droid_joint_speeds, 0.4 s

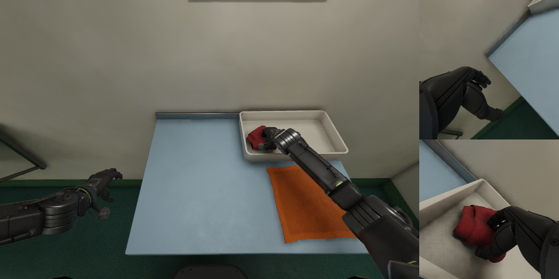R joints 32 33 -43 75 19 -43 37, 622 -244 34, 15 0 -99, 99 1 15, 54, tips 13 6 104, 18 73 105, 4 72 105, -10 72 102, -23 74 92. L joints 73 85 -123 131 -11 -43 98, 378 309 102, 17 -2 -98, -98 7 -17, 60, tips 13 -3 104, 18 -76 105, 3 -76 105, -11 -75 103, -22 -75 92. Torso joints 830. Base. Head 0 52. Camera 129 1 674, 62 0 -78, 0 -100 0

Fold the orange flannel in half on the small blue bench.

[0.04, 0.02, -0.03, 0.02, 0.15, -0.14, -0.08, 0.34, 0.000, 0.000, 0.000, 0.000, 0.000, 0.000, 0.000, 0.000, 0.000, 0.000, 0.000, 0.000, 0.000, 0.000, 0.000, 0.00, 0.00, 0.00, 0.00, 0.00, 0.00, 0.00, 0.26, 0.000, 0.000, 0.000, 0.000, 0.000, 0.000, 0.000, 0.000, 0.000, 0.000, 0.000, 0.000, 0.000, 0.000, 0.000, 0.000, 0.000, 0.000, 0.000, 0.00, 0.00]
